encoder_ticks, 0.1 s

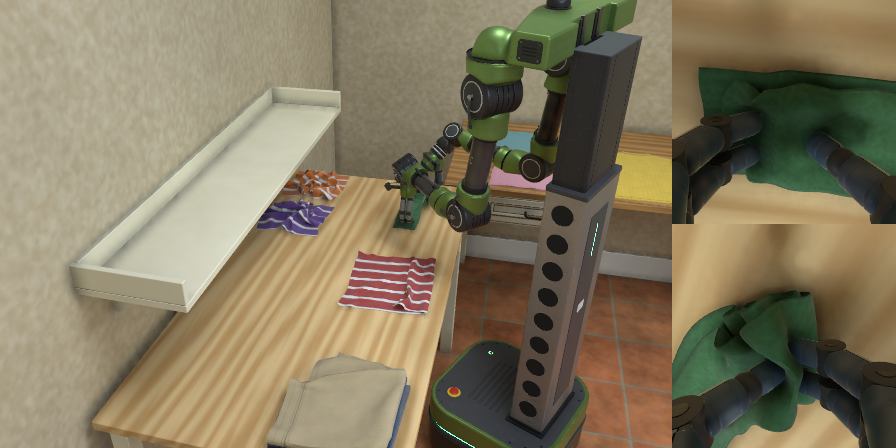R joints 6 -1 99 43 -76 114, 505 -172 38, 7 12 -99, -52 -84 -14, 1, tips 0 -7 142, 12 10 145, -12 11 145. L joints -23 2 95 27 -68 134, 469 7 21, -1 2 -100, 41 -91 -2, 29, tips 0 24 146, 12 -23 147, -12 -23 147. Torso joints 678. Base. Camera -659 1669 1182, 57 -64 -51, -76 -65 -2
2111,2032,3171,2540,1180,3341,1,0,-7,142,12,10,145,-12,11,145,1784,2065,3126,2354,1275,3568,29,0,24,146,12,-23,147,-12,-23,147,678,0,0,2048

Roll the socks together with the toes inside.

2090,2041,3159,2501,1186,3359,0,0,8,134,12,-5,139,-12,-5,138,1784,2066,3123,2353,1275,3567,30,0,24,145,12,-23,146,-12,-23,147,678,0,0,2048
